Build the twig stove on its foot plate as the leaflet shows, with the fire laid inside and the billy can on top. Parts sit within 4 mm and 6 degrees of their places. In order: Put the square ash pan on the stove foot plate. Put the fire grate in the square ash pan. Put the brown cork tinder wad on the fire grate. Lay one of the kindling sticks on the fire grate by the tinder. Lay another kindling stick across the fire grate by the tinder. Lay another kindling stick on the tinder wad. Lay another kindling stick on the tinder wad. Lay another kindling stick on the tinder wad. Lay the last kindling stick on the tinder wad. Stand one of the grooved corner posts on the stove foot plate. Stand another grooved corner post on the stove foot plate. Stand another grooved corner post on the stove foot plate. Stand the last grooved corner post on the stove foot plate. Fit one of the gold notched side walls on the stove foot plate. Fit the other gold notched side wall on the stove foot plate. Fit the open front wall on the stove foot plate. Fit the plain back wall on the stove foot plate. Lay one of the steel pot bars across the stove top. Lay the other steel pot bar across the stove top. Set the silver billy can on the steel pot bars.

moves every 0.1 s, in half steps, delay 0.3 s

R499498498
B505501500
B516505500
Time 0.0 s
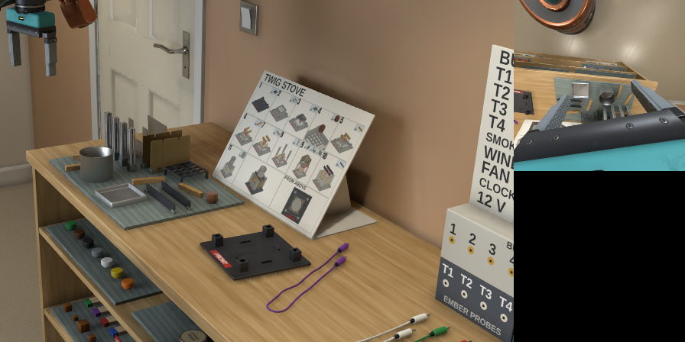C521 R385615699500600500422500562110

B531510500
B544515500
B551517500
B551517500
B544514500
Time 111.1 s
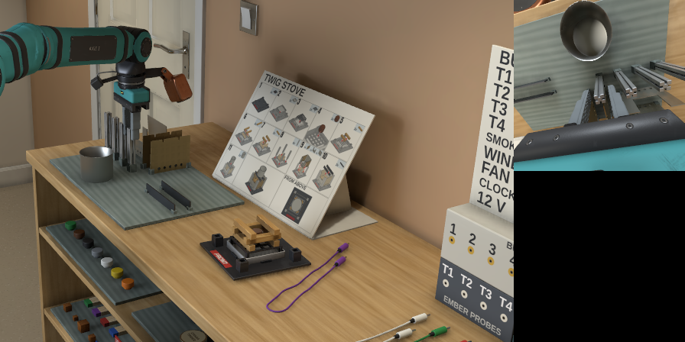C521 R431668746499600500446500584032

R499498498502500499475
hold
hold
hold
hold
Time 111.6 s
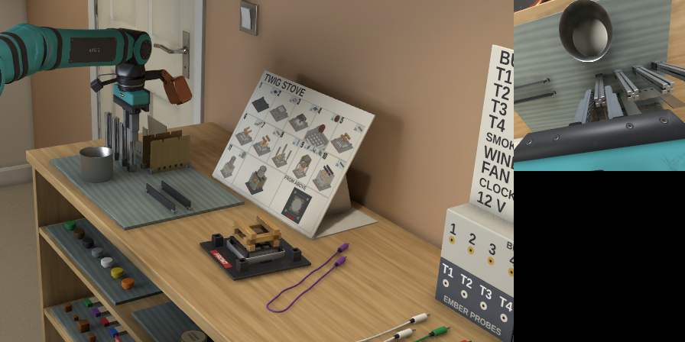C521 R431669746500600500446499584016

hold
R499488498
R499478498
R499464498
R501454498
R506450490
R511450478500502500500
R523456456
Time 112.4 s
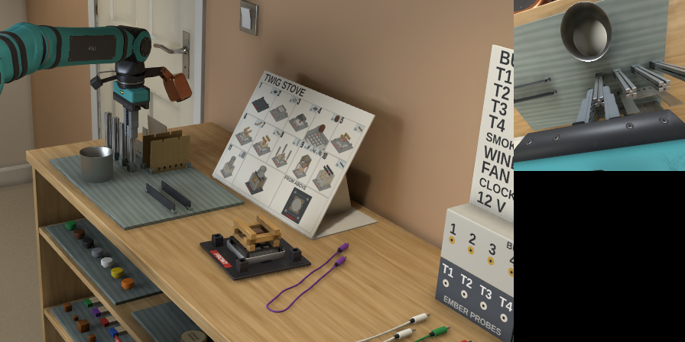C521 R431665746500600501446499584016

R537462432
R551468407498502501500
R561470390498504499500
R565476382
R568480380499504498500
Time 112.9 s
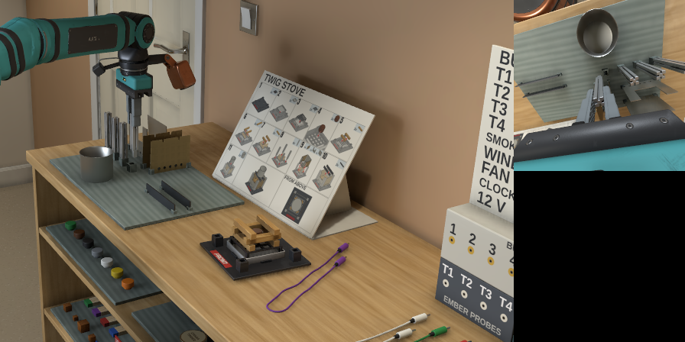C521 R436657738499600501447499585016

R568484378
R568486378499504498500
R568490378
R568492378498504499500
R568494378
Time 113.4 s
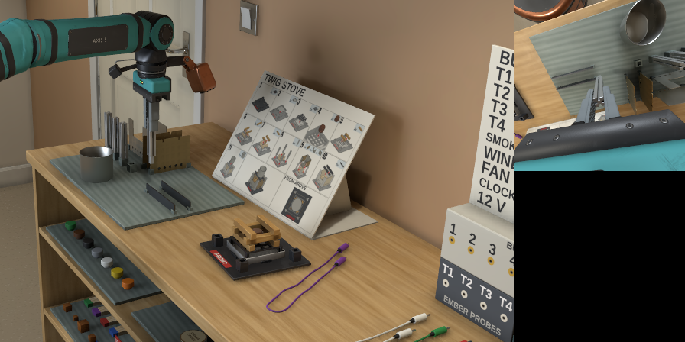C521 R450652714499600501449499586016

R568494378498504499500
R568496378499504498500
R568500378499504498500
R567502376499504498500
R568504378498504499500
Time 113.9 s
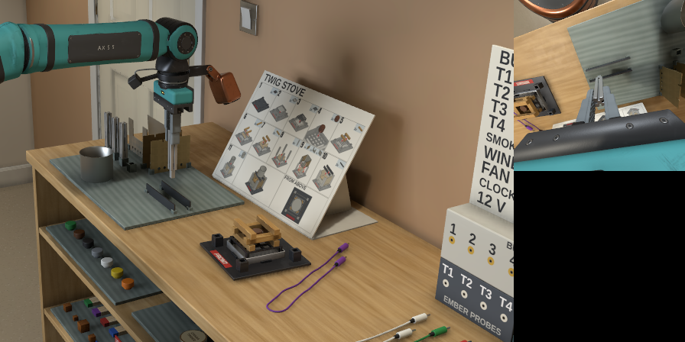C521 R463651691500600500451500587016

R568508378
R567512380498504499500
R562516387
R555520400
R543526424
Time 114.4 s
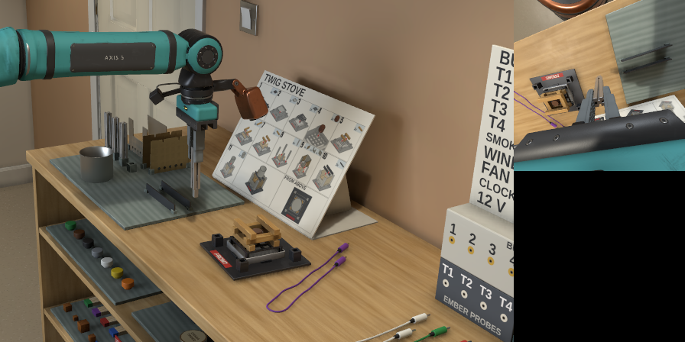C521 R479653663500600500454500589016

R529532446
R515532471
R505528486
R499516496500502500500
hold
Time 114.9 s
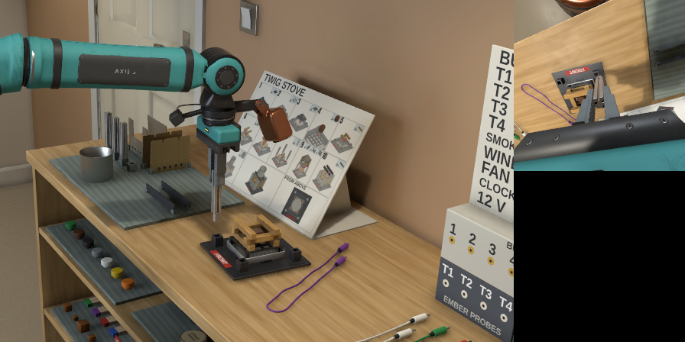C521 R490658646500600500455500589016

hold
hold
hold
hold
R496498501
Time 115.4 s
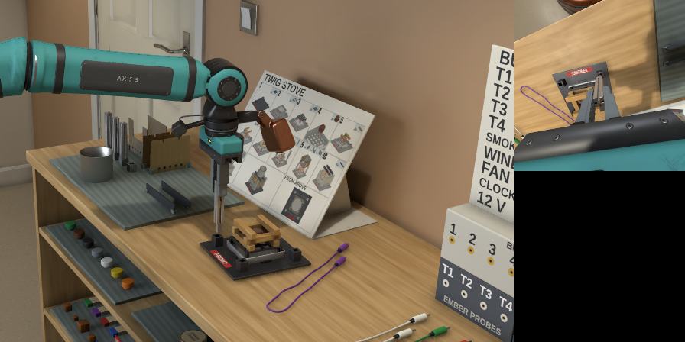C521 R490661645500600500456501590016

R494498502
hold
R496496501
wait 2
R498500501
R496504499500498500500
R496508499
R496510499
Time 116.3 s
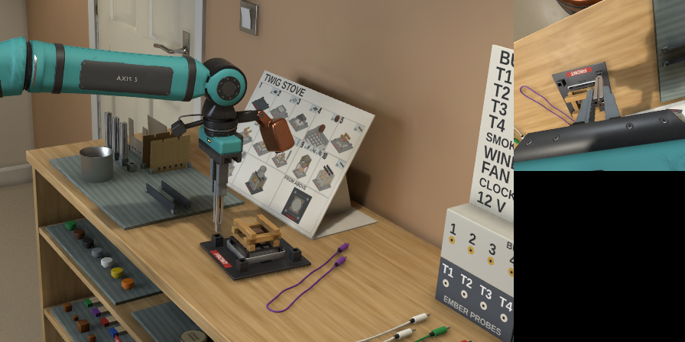C521 R490661645500600500456500590016

R498508499
R498510499
R498510499
R498510501
R498510501499500498500
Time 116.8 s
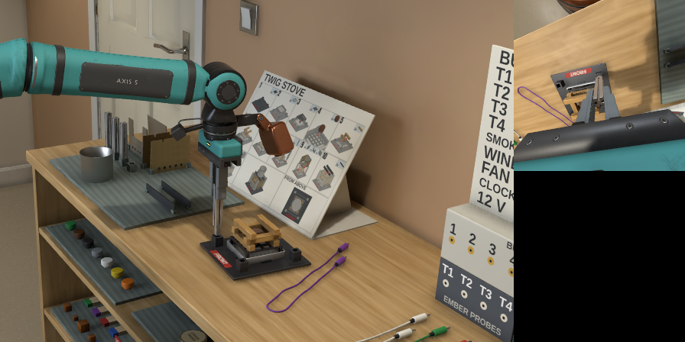C521 R490664645500600500455500589016

R498512501
R496512499
R498512499
R498512499
R498510499
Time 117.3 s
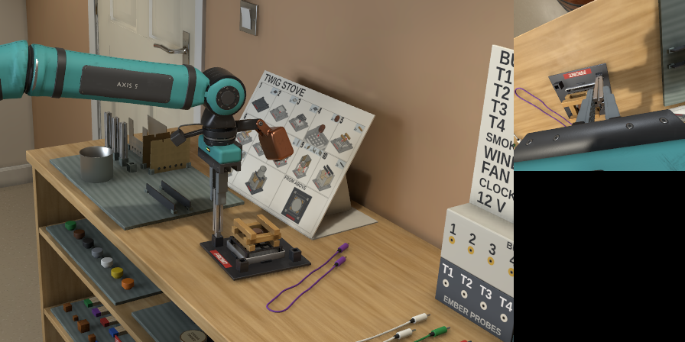C521 R490667645501600499455501589016

hold
hold
hold
R498500501500500500513
hold
R498498501
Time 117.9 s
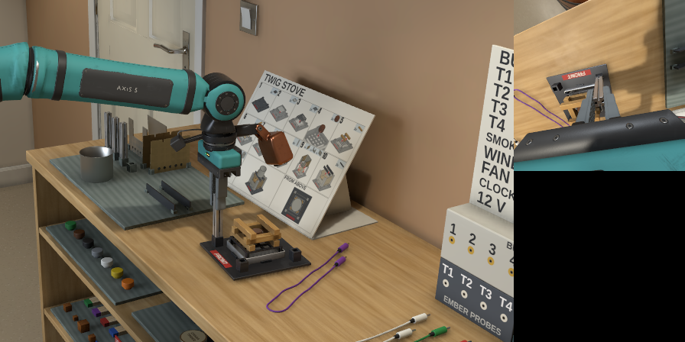C521 R490669645501600499455501589016

hold
hold
hold
hold
hold
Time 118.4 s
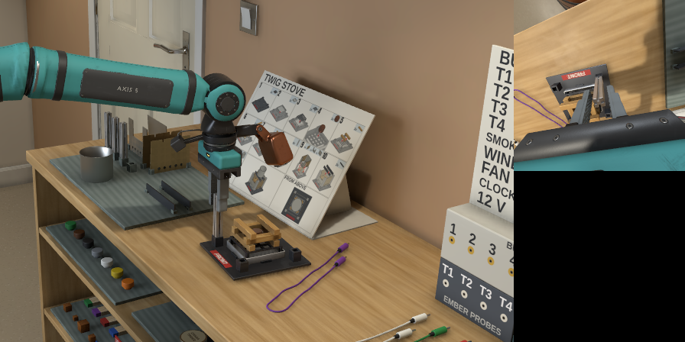C521 R490669645501600499455501589029

R498486499500500500503
R498472499
R496456499
R496446501
R491446513
R484454525
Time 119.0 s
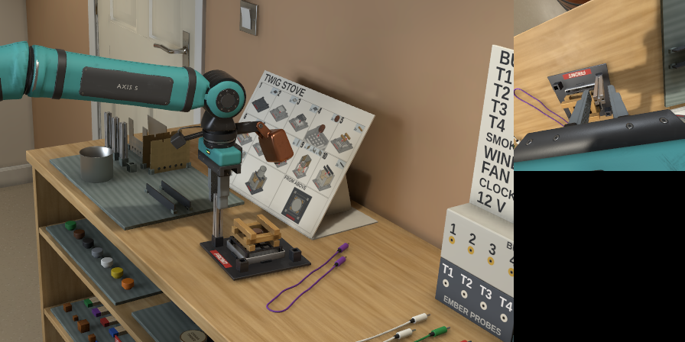C521 R490666645500600499455501589032

R470462548500498500500
R457466570
R444470590500496500500
R437474604
R433478610
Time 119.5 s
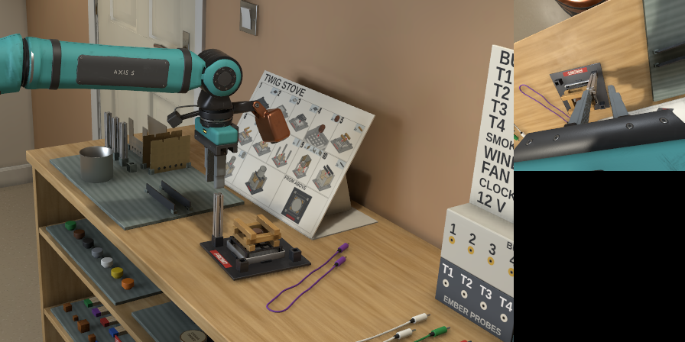C521 R486656652501600499455501589032

R432482614502498501500
R432484614502496501500
R432488614
R430490617
R430492617501498502500
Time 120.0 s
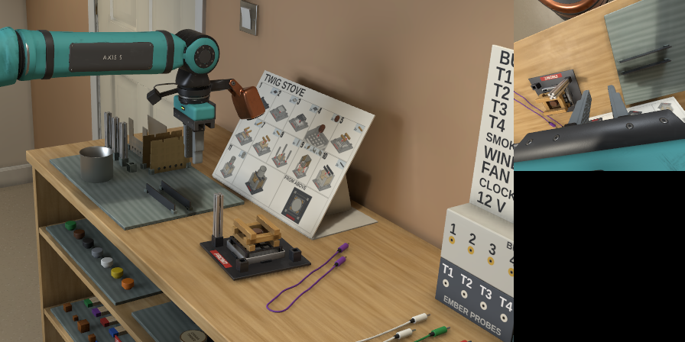C521 R472652675501600499453501588032

R430492617501496502500
R430494615
R430494615502496499500
R432496614
R432498614502498501500
